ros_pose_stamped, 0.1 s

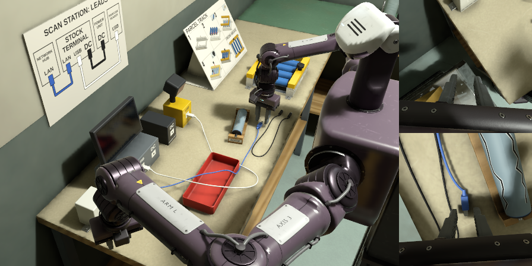R 404 -436 31, 0 -1 -100, 99 -12 0, 29. L 499 388 183, 20 -16 -97, -64 -77 0, 30. Base. Camera 54 849 1015, 34 -70 -63, -90 -44 0
right_pose: {position: {x: 0.4041, y: -0.4355, z: 0.0306}, orientation: {x: 0.750, y: 0.662, z: -0.002, w: 0.002}}
right_gripper: {position: 0.0288}
left_pose: {position: {x: 0.4987, y: 0.3882, z: 0.1829}, orientation: {x: 0.932, y: -0.337, z: 0.124, w: 0.043}}
left_gripper: {position: 0.0298}
base: {forward: 0.0000, left: 0.0000, turn_left: 0.000}

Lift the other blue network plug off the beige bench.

right_pose: {position: {x: 0.4043, y: -0.4361, z: 0.0178}, orientation: {x: 0.749, y: 0.662, z: -0.001, w: 0.002}}
left_pose: {position: {x: 0.4985, y: 0.3879, z: 0.1829}, orientation: {x: 0.932, y: -0.337, z: 0.124, w: 0.043}}
